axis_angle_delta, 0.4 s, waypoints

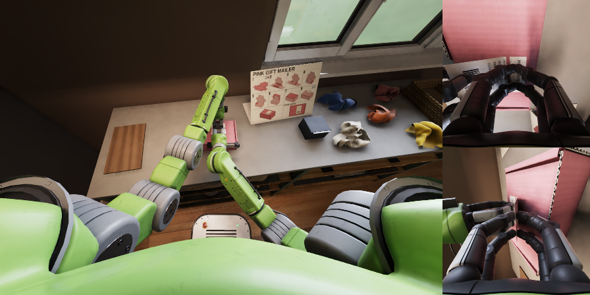R 535 14 119, 87 3 -50, -50 -2 -87, 0, tips 18 -8 146, 18 7 146, -18 7 146, -18 -7 146. L 613 20 96, 2 0 -100, 100 3 2, 0, tips 19 3 145, 18 -6 145, -18 -4 145, -18 5 145. Base. Head 0 60. Camera 95 0 740, 50 0 -87, 0 -100 0

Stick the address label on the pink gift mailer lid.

right position: 0.3 0.0 0.2; rotation: 0.28 0.96 -0.01 0.1; gripper: 1.7; thumb: 0.0 -0.9 0.0; index: 0.0 0.9 0.0; middle: 0.0 1.3 0.1; ring: 0.0 -0.8 0.0
left position: -0.4 0.1 -1.7; rotation: -0.08 0.99 0.06 1.2; thumb: 0.0 -2.4 -1.5; index: 0.0 3.6 -2.4; middle: 0.0 3.4 -2.4; ring: 0.0 -3.5 -2.3
base: 0.0 0.0 0.0
